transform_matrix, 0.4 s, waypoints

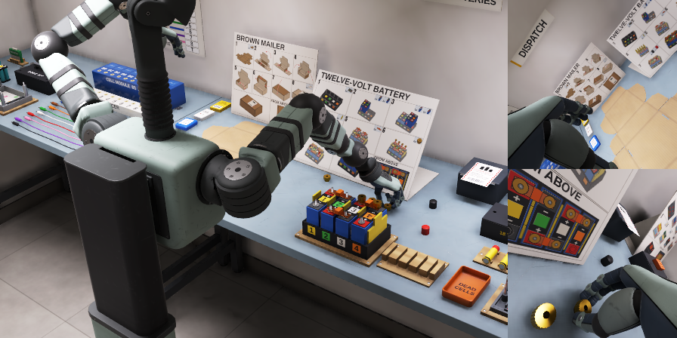R 640 -243 19, 1 0 -100, 64 -77 1, 16, tips 12 24 105, 20 51 106, 5 54 106, -8 34 55. L 434 360 400, 0 0 -100, -100 0 0, 81, tips 13 10 103, 18 -89 104, 3 -89 105, -11 -90 102. Base. Camera -822 -1018 1087, 66 57 -50, 63 -78 -6
right matrix: 0.768 0.640 0.009 0.640 0.640 -0.768 -0.001 -0.243 0.006 0.007 -1.000 0.019; gripper: 0.016; thumb: 0.012 0.024 0.105; index: 0.020 0.051 0.106; middle: 0.005 0.054 0.106; ring: -0.008 0.034 0.055
left matrix: 0.000 -1.000 -0.002 0.434 -1.000 0.000 -0.001 0.360 0.001 0.002 -1.000 0.400; gripper: 0.081; thumb: 0.013 0.010 0.103; index: 0.018 -0.089 0.104; middle: 0.003 -0.089 0.105; ring: -0.011 -0.090 0.102
base: 0.000 0.000 0.000

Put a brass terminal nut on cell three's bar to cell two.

right matrix: 0.757 0.653 0.007 0.640 0.653 -0.757 -0.002 -0.243 0.004 0.006 -1.000 0.047; gripper: 0.000; thumb: 0.014 0.040 0.100; index: 0.018 0.043 0.103; middle: 0.005 0.046 0.102; ring: -0.008 0.034 0.051
left matrix: 0.000 -1.000 -0.002 0.434 -1.000 0.000 -0.002 0.360 0.002 0.002 -1.000 0.400
